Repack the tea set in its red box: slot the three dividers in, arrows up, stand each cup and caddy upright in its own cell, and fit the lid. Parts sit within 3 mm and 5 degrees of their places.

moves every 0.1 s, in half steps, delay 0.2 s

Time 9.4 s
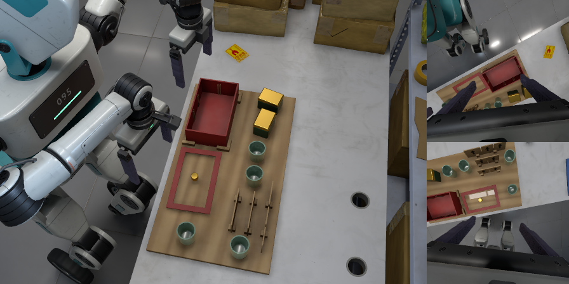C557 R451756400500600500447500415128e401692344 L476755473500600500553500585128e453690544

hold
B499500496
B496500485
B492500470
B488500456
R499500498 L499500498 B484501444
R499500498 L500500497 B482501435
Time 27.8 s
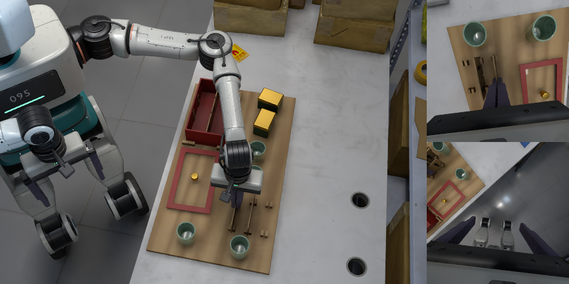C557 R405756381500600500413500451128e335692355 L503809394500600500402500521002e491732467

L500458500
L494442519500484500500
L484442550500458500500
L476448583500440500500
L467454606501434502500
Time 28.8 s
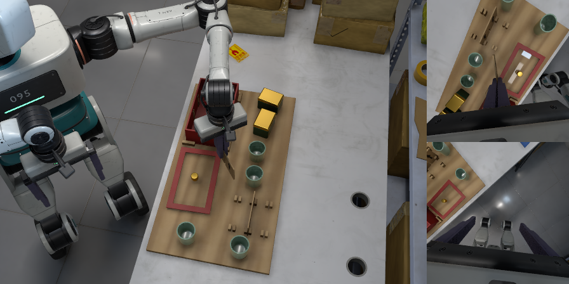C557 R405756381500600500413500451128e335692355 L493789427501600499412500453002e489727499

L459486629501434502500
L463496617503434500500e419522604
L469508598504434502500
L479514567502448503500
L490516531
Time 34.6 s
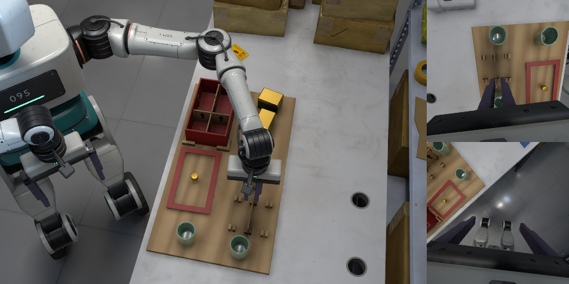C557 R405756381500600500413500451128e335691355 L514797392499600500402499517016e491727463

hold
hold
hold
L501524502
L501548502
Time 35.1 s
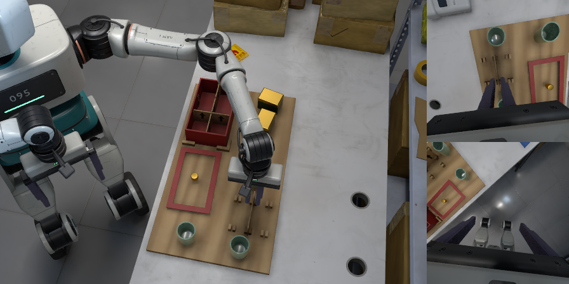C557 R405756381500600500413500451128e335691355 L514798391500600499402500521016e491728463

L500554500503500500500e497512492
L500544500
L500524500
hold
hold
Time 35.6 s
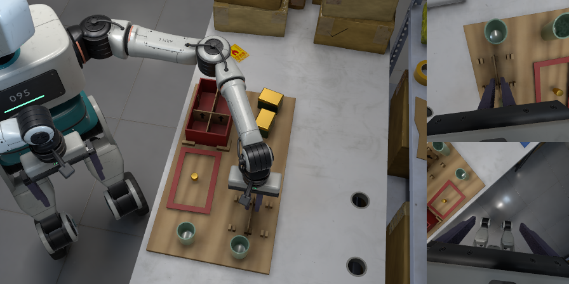C557 R405756381500600500413500451128e335691355 L514809391500600501402500521016e490731461

L500500500
L500500500500500500484
hold
hold
hold
L500496500
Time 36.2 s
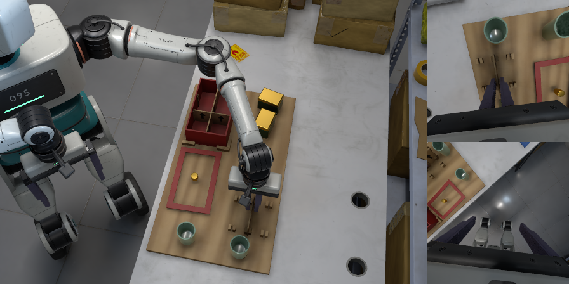C557 R405756381500600500413500451128e335691355 L514809391500600501402500521003e490731461

L500470500
L498442504500496500500
L489426530500480500500
L480422561500462500500
L472432588500452500500
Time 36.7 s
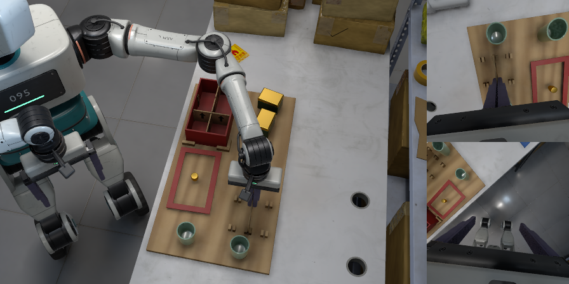C557 R405756381500600500413500451128e335691355 L514801392500600500402500518002e491729463

L464448604501450502500
L460462614501450502500
L460470617501450502500
L459476619502450503500
L459480619502450503500
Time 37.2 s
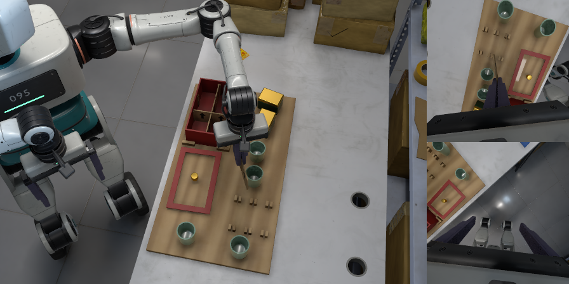C557 R405756381500600500413500451128e335691355 L505786418501600499403501474002e491725489

L459486619502450503500
L458490620501450502500e441522608
L459496622501450502500e431528603
L458500620501450502500e420530598
L458508618502450503500e407510597
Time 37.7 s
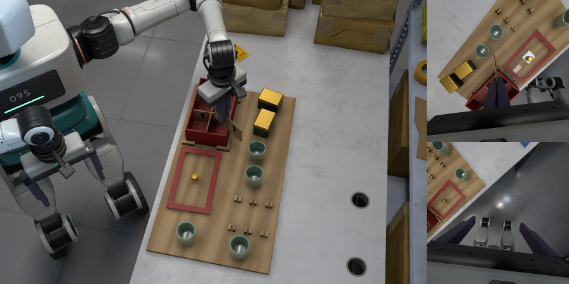C557 R405757381500600500413500451128e334692355 L495781451501600499426500433002e480728520

L460518614502450503500e394480592
L469526591501450502500e404468573
L480530558500454500500
L492526530503472500500
L497518510
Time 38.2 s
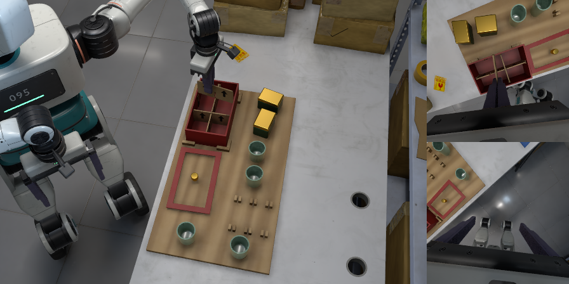C557 R405757381500600500413500451128e335691355 L485786479500600499464499407002e454728545

L498514501
L500510500
L502506499
hold
L500500500
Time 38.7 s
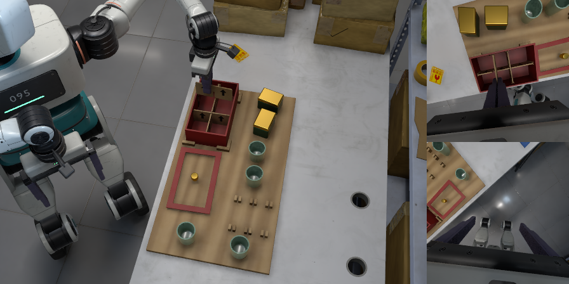C557 R405756381500600500413500451128e335691355 L484790481500600501472500404002e450727547

hold
L500502503500498500500
L504512512500492500500
L504522519500486500500
L503522515
L501518504
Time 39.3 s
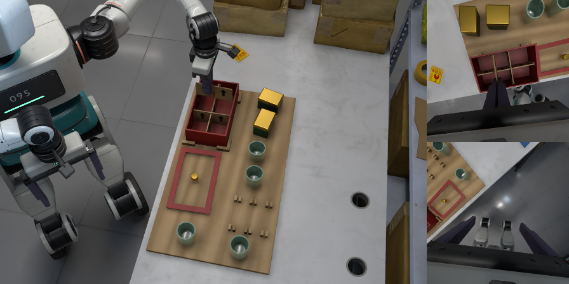C557 R405756381500600500413500451128e335691355 L484791482499600501474500403002e449727548

L500516500
L500516500
hold
hold
L500500500
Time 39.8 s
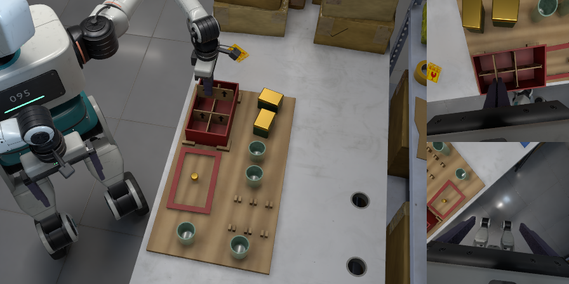C557 R405756381500600500413500451128e335691355 L485796484499600501478500402002e448727549

hold
L500504500
L500516500
Re500500500 L500530500e500506500
L500538500e501506502
L500538500e501502502
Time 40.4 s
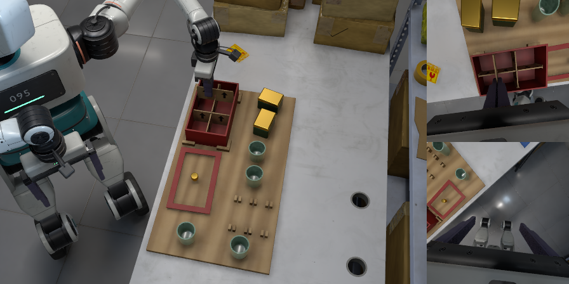C557 R405756381500600500413500451128e335691355 L485798484499600501478500402002e448727549

L500534500e504502499
L500528500
L500516500
hold
hold
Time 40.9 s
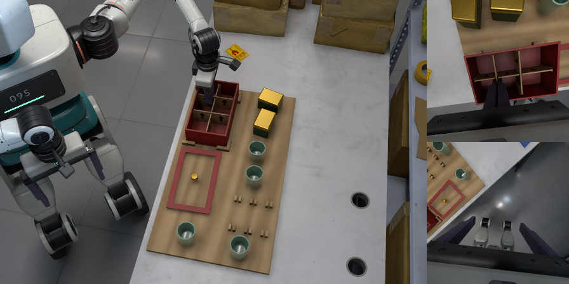C557 R405756381500600500413500451128e335691355 L485808484499600501478500402002e449728548

L500502500500500500510
hold
hold
hold
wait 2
L500482500
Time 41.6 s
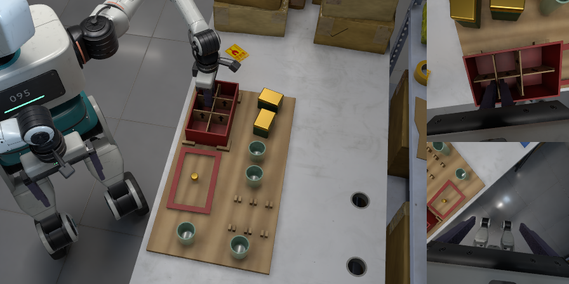C557 R405756381500600500413500451128e335691355 L485808484500600501478500402012e449728548

L500454500
L501438494
L505438487e510506497
L519450462498498501500
L536466426
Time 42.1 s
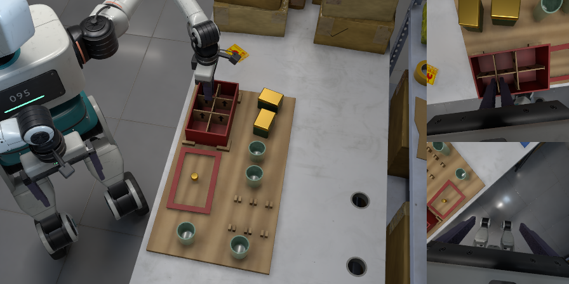C557 R405756381500600500413500451128e335691355 L485798483500600500478500402012e448727549

L548480398500500500500
L552488387
L553496384
L553500384
L556506385
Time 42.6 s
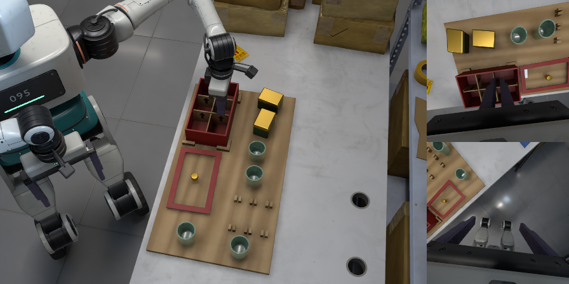C557 R405756381500600500413500451128e335691355 L496791460499600500479500402012e469727533

L556510385
L556514385
Re500500500 L555518387e536504389
L548524405e524502402
L535528431e513502432
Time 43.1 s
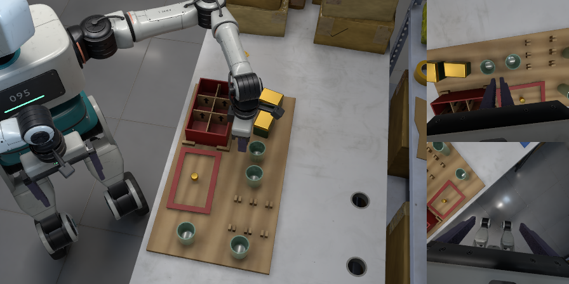C557 R405756381500600500413500451128e335691355 L510794428499600500479500402012e488729503

L521526463e505504462
L512510486e501504487
hold
hold
hold
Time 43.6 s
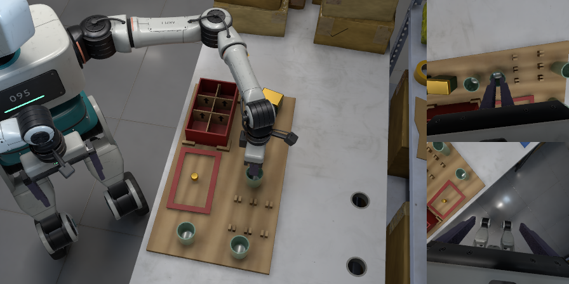C557 R406756381500600500413500451128e335691355 L517798415499600500479500402012e492729486

hold
L500514500500500500495
L500528500
L500538500
L500540500
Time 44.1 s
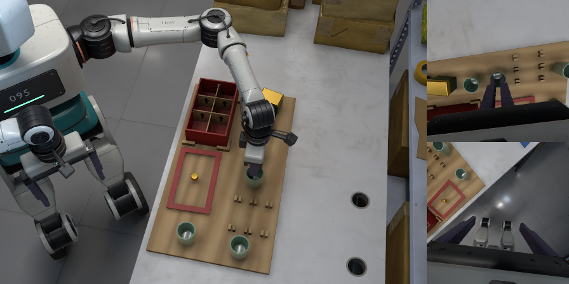C557 R405756381500600500413500451128e335691355 L517800415500600500479500402010e492730486

L500534500
L500526500
L500514500499500498500
hold
hold
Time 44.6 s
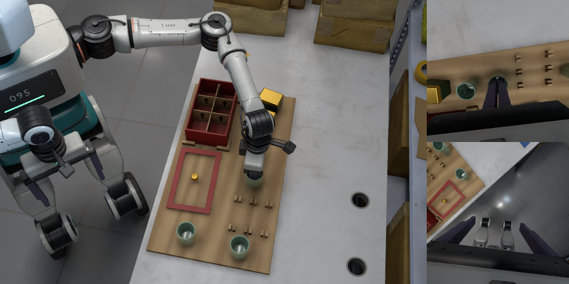C557 R405756381500600500413500451128e335691355 L517809415500600500479500402004e492732485

L500498500500500500509
hold
L500500500
hold
hold
hold
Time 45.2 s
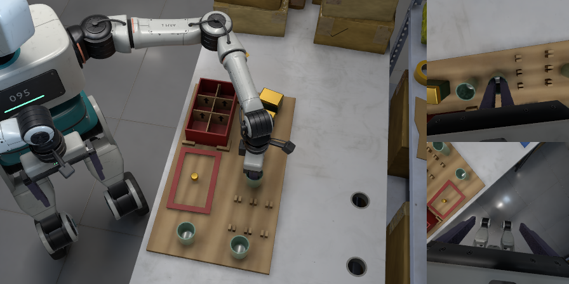C557 R405756381500600500413500451128e335691355 L517809415500600499479500402012e492732486

L500496500
L500472503
L497444510
L491428539
L483426573
L477440599
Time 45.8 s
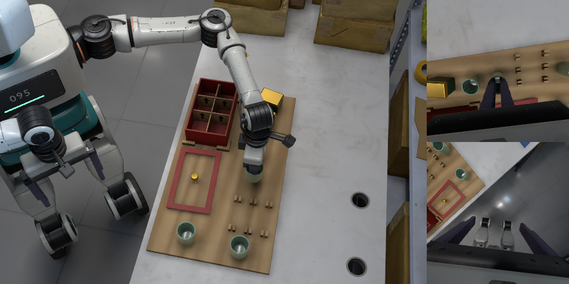C557 R405756381500600500413500451128e335691355 L516801417500600499478500402012e492731487

L471456611
L469470620
L469478620
L469488622e437504601
L469494622e429508597
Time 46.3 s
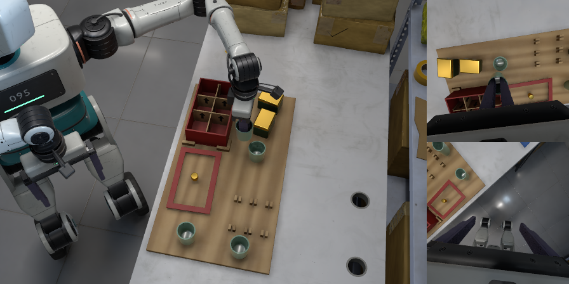C557 R405756381500600500413500451128e335691355 L509788445501600499479499402012e484727513

L469498622e418506592
L469504620e411504582
L473514610e414506568
Re502502499 L477522592e425506550
L486536556e452504526
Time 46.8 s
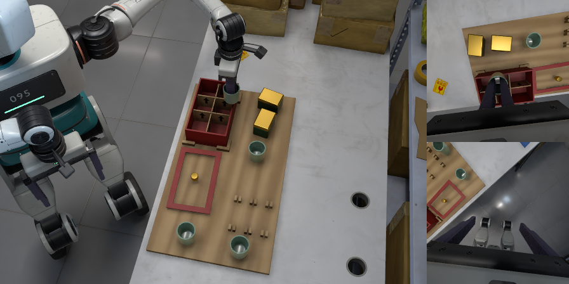C557 R405757381500600500413500451128e334692355 L501788478501600499479499402012e462728540

L493552522e479500512
Re500504500 L499566506e497502502
Re500500500 L500572503e503504498
L500558500e505500497
L500540500e505502497
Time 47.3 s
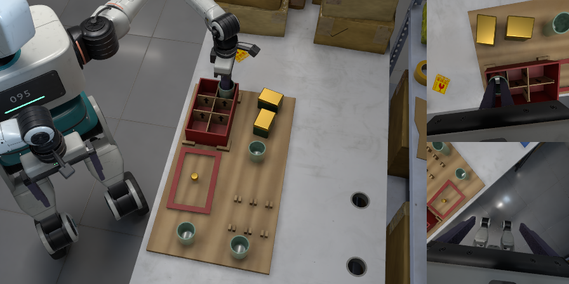C557 R405756381500600500413500451128e335692355 L499801489500600499478500402012e451730547

L502520499
hold
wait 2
L499502498500500500494
hold
hold
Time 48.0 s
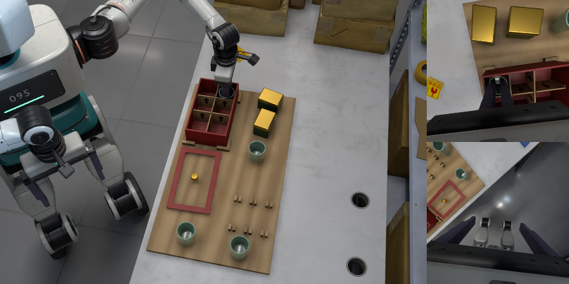C557 R405756381500600500413500451128e335692355 L499808489500600500479500402012e452730547

hold
hold
L500500500500500500505
L500484500
L500456500
L500434497
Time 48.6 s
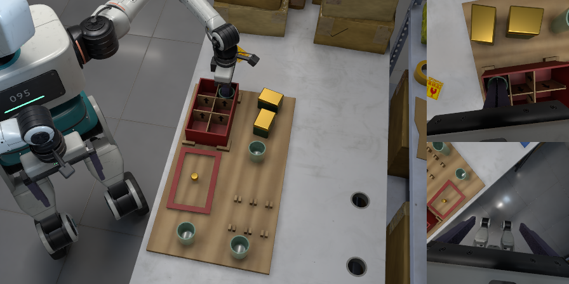C557 R405756381500600500413500451128e335692355 L499809489500600500478500402002e452730547

L504426495e507502495
L512436472
L527454434
L539472406
L545484390
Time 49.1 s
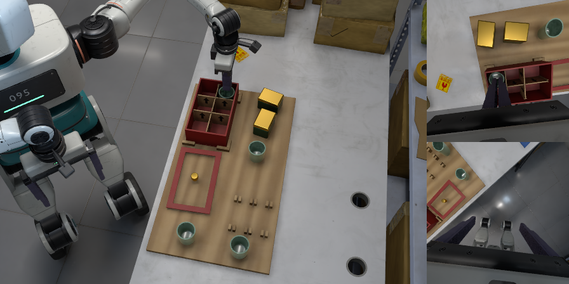C557 R405756381500600500413500451128e335692355 L500793486501600499478500402004e453729546

L547496383e593498410
L547506383e581502403
L547516386
L546528389
L539538409
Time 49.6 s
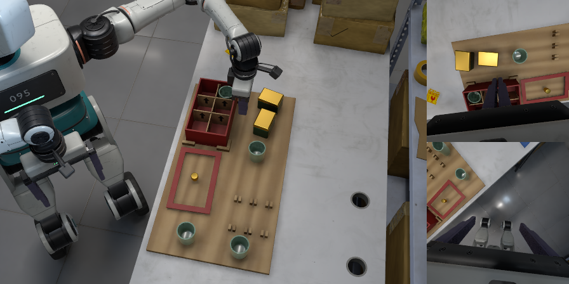C557 R405757381500600500413500451128e335692355 L512789457500600500478500402004e478728523

L527544442
L515534472
L506518491
hold
hold
